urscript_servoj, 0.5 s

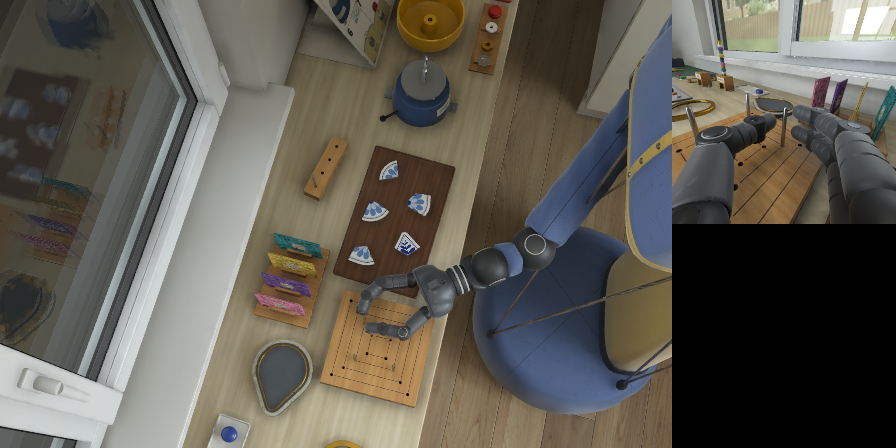R joints -6 9 -59 93 29 2 93, 557 241 72, 86 50 -9, 50 -86 1, 20, tips 0 -22 176, 15 21 178, -15 21 178. Torso joints 915. Camera 506 577 1625, 9 -32 -94, -99 -15 -5
servoj([-0.0983, 0.1632, -1.0220, 1.6276, 0.5004, 0.0274, 1.6251])
rq_move(222)
set_thumb([0.000, -0.022, 0.176])
set_index([0.015, 0.021, 0.178])
set_middle([-0.015, 0.021, 0.178])
set_torso([0.915])

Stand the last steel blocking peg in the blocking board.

servoj([-0.1294, 0.2382, -1.0077, 1.7854, 0.5189, -0.0438, 1.6050])
set_torso([0.914])
